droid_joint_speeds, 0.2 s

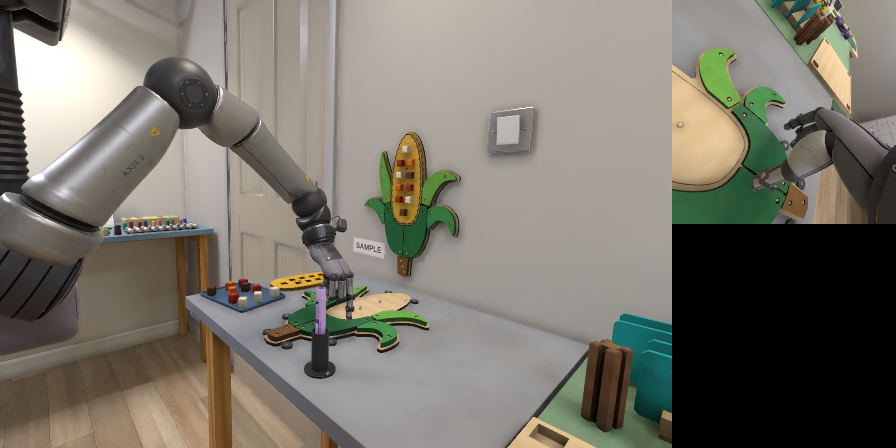R joints 147 4 8 95 -43 -65 125, 503 -211 54, 4 12 -99, -10 -99 -13, 53, tips 13 -6 104, 13 83 105, 5 37 63, -8 34 55. Torso joints 607. Base. Camera 99 -676 286, 65 75 -13, 76 -65 2

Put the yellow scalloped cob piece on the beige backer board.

[0.07, -0.25, 0.26, 0.06, 0.05, -0.01, -0.04, 0.44, 0.001, 0.005, 0.002, 0.000, -0.011, 0.003, 0.000, 0.000, 0.000, 0.000, 0.000, 0.000, 0.000, 0.000, 0.000, 0.00]
